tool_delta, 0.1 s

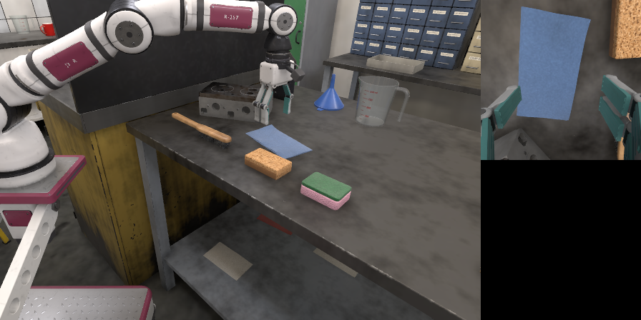R 102 323 815, 2 100 1, -76 2 -65, 91. Camera 1281, 1 50 86, 100 -1 0

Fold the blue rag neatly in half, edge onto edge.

R497509533502499511460
